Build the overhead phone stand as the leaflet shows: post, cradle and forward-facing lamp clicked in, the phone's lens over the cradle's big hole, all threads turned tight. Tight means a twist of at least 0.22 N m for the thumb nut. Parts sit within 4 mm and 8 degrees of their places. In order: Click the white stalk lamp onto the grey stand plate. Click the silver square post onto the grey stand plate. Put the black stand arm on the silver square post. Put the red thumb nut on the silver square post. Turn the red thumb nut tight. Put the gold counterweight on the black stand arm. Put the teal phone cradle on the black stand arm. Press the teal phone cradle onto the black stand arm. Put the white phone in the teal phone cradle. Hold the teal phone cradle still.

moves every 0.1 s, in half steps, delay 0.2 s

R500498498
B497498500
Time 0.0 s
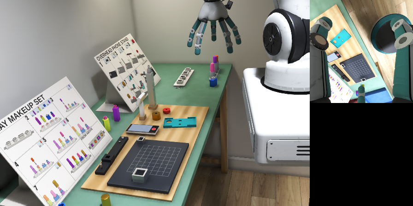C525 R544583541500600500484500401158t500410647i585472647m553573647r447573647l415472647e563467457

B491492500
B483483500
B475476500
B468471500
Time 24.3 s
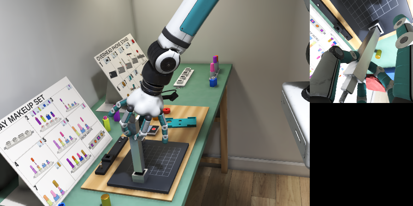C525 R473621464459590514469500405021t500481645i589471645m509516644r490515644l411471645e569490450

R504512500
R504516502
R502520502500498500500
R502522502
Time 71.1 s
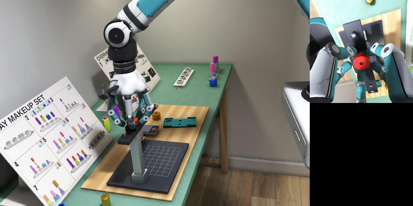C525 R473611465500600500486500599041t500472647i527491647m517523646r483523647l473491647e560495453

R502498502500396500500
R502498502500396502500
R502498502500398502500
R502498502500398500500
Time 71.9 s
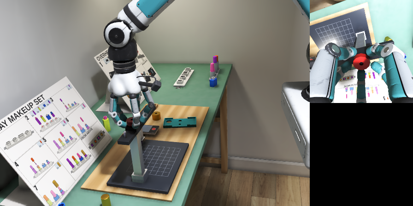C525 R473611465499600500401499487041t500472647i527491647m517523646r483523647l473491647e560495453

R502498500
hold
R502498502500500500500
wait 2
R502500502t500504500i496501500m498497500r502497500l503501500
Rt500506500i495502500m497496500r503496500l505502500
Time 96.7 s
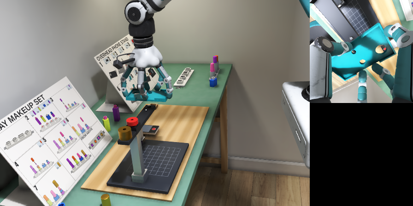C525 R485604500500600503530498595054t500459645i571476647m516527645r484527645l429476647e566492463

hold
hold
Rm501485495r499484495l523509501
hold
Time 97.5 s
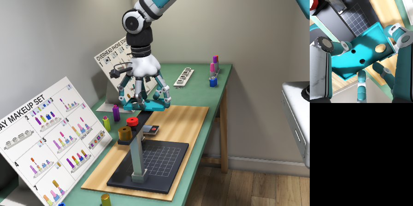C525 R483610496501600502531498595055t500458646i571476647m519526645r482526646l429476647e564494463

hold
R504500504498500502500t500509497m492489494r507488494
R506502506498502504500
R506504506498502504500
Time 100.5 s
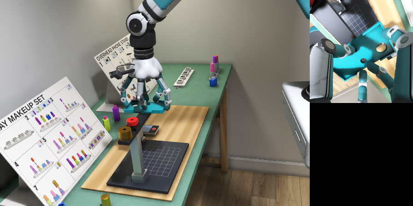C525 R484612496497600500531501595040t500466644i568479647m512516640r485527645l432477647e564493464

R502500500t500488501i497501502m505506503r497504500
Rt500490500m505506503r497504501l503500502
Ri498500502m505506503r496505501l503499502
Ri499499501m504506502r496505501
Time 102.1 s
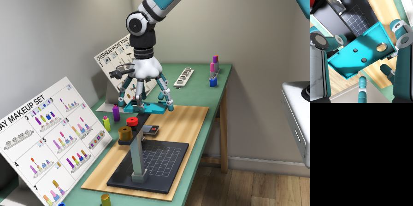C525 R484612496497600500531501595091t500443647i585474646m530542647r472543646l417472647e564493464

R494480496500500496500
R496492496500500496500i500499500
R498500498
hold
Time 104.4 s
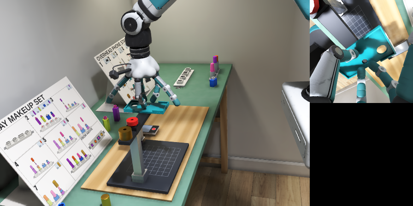C525 R483611495501600500531500595029t500478647i612464629m513518647r487518647l389464629e563494463

R502516500
R502522500
R502526500t500499501r501499500
R504530500t500499502m500499501r501498501
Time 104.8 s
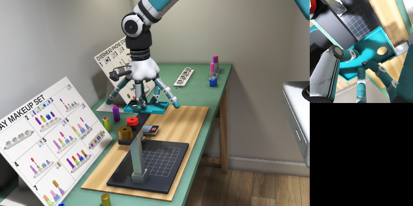C525 R482612495500600501531499595029t500478646i612464629m513518646r487519646l389464629e562495464

R504534500
R504534500t500498503m501499502
hold
R506532500
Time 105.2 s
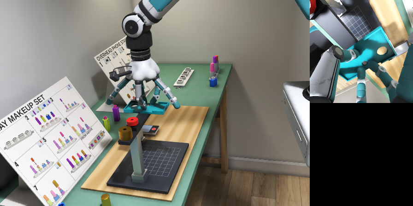C525 R482612495499600501531500595029t500478647i612464629m513518647r487518647l389464629e562495464

R508528500t500499500m500500499r500500499
R510524498t500499499m501500499
R510518498t500498498m501500498
R510506498
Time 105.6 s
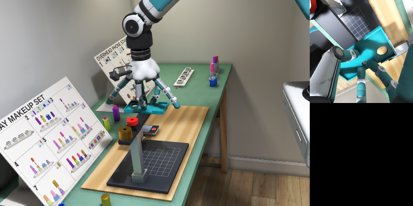C525 R482612495499600500531500595028t500478647i612464629m513518647r487518647l389464629e562495464

R508494498t500498500r500499501
R504482500t500499502m499501501r498500502
R502474500t500500502
R502480500t500501501m499500501
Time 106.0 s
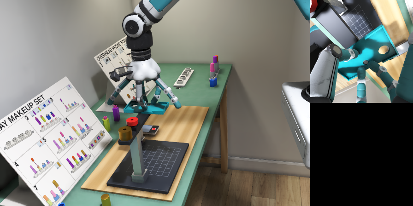C525 R483612495500600500531500595029t500477645i612464629m514518645r487518646l389464629e563494463

hold
Rt500501500r501500500
R502500502
R504500500r501500499
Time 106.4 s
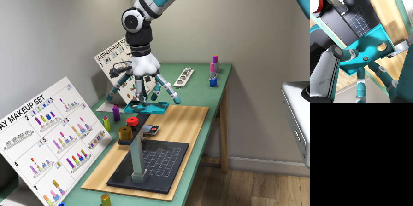C525 R483609495501600500531500595030t500477647i612464629m513518646r486518647l389464629e564493463

R514506496
R526514491498502502500
R536516489
R538512489
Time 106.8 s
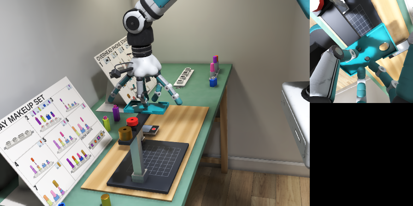C525 R485610494500600500532500595029t500477647i612464629m513518646r487518646l389464629e565493463

R530506491
R520502495
R514500498
R512500498
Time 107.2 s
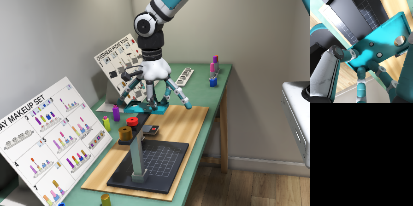C525 R491612492500600500532501595028t500478647i612464629m513518646r487518646l389464629e569491461

R510500498
Rt500499500r499500501
R498498502m500500501r496500502
R490492504r494501502
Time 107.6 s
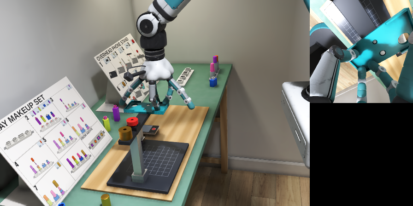C525 R493612491499600499532501595028t500478647i612464629m513518646r489518646l389464629e570490461

R484484506r493501502
R482478507r498501500
R490482504t500501500m500500499r502500499
Rr504500499
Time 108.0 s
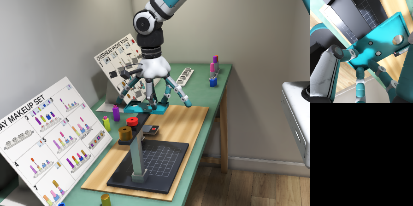C525 R490610492500600499532501595031t500477647i612464629m513518647r483518648l389464629e569491461

hold
hold
R504494502502500506500
R510490504506500512500
R516482508511500522500
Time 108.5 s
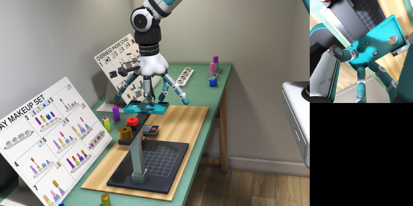C525 R489609493500600499532501595029t500478647i612464629m513518646r486519647l389464629e569491461

R520478513515500530500
R523478521517500533500
R519486533519500535500
R510502560521500535500
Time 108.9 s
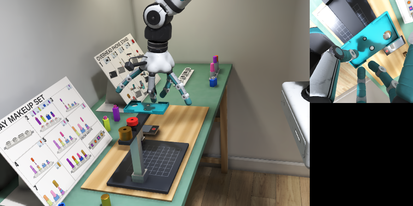C525 R491606494488599505532499595029t500478647i612464629m513518646r487518647l389464629e579487458

R499522584521500529500
R485544599514500514500
R473560603506502498500
R465572599500502486500
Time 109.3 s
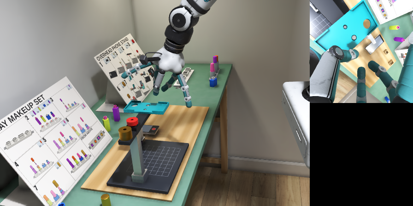C525 R493605504463591520533493594029t500478647i612464629m513518646r487518647l389464629e586485457

R461576593493502480500
R459576583489500474500
R458576573485500470500
R460572561483500471500
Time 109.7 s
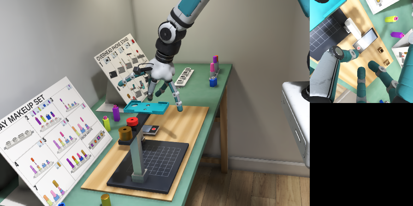C525 R487619526466591522533490594029t500478647i612464629m513518646r487518647l389464629e568494472

R462566551483502473500
R465566541485500474500
R475570531487500480500
R485568520492500488500
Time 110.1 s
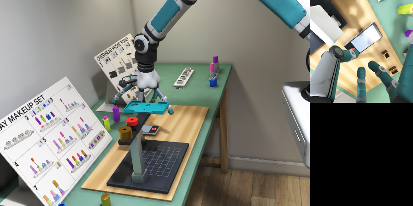C525 R477637542490599509532495595029t500478647i612464629m513518646r487518647l389464629e549514488

R492554510
R498534502500500500500
R502514500
hold
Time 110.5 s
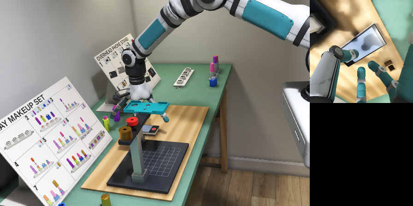C525 R473651547501600502531498595029t500478647i612464629m513518646r487518647l389464629e540532495

hold
hold
hold
hold
R500496498
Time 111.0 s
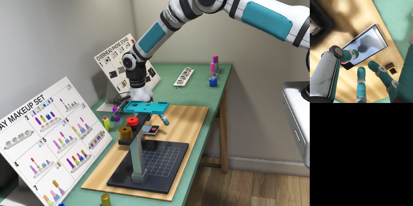C525 R473654547500600502531498595029t500478647i612464629m513518646r487518647l389464629e540534496

R500496496
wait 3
Rt500479500m508512500r492511500
Rt500475500
Rt500475500m508511500r492511500
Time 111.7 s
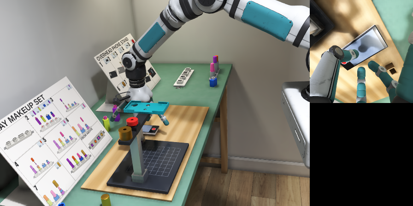C525 R473654547500600502531498595029t500478647i612464629m513518646r487518647l389464629e540533495

hold
hold
hold
Rm501501500
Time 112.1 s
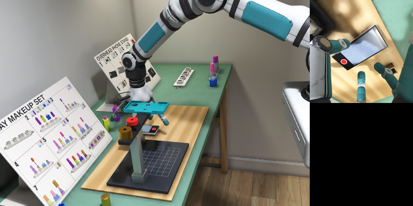C525 R473654547500600502531498595064t500452647i612464629m521529646r479529647l389464629e540533495

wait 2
R502510500
R502524500500500498500
R502528500
R502524500
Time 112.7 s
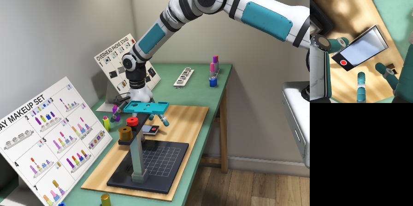C525 R473656547501600502531498595070t500449647i612464629m523532646r478531647l389464629e540534496

R502516500
R502508500
R502502498
hold
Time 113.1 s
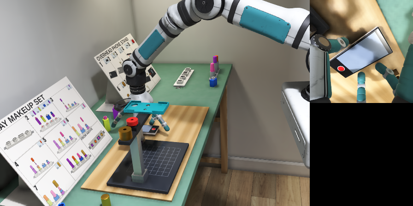C525 R473661547501600502531498595070t500449647i612464629m523532646r478531647l389464629e538538497

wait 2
Rt500506500m498498501r502498501
hold
Rm498498501r502498501
Rm499498501r502497500
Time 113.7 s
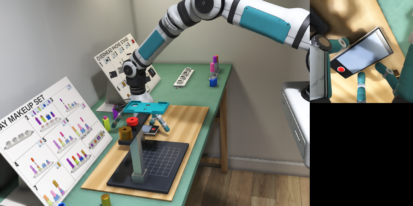C525 R473661547501600502531498595069t500450647i612464629m523531647r478531647l389464629e538538497

Rm498497501r502496500
Rm498497500r503496500
Rt500501499m497496499r503496499
Rt500502499m497495499r503495499
Rt500503498
Rt500505499m497496499
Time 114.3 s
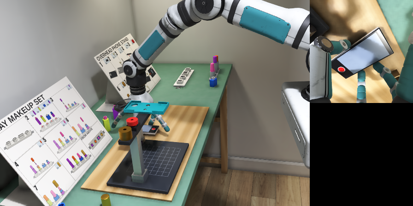C525 R473661547501600502531498595060t500454647i612464629m520528648r481527648l389464629e538538497

Rt500507499m497495499
Rt500508499m497495498
Rt500509499m497494498
R502494500
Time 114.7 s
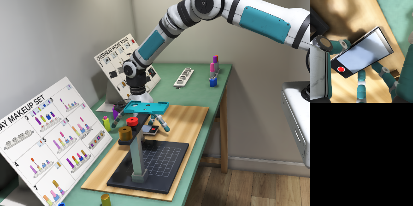C525 R473661547501600502531498595056t500454646i612464629m518525648r482526648l389464629e538538497

R502488500
R502480498
R502472498
R500466500
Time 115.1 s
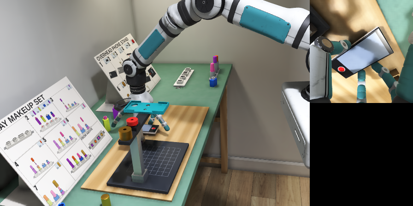C525 R473660547501600502531498595056t500455647i612464629m517525648r482526648l389464629e538538496

R500468500
R502480498
hold
hold
